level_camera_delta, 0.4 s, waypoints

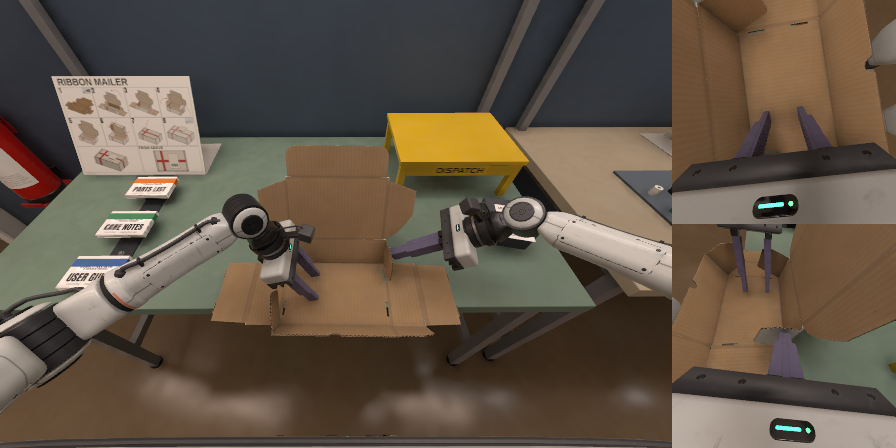R 144 512 343, -74 66 15, 19 0 98, 0. L -54 560 287, 37 93 0, -2 0 -100, 50. Base. Head 0 50. Camera 578, 0 76 65, 100 0 0

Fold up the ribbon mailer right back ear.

R446521500504499526501 L501508498500500500501 B500500500 E500500
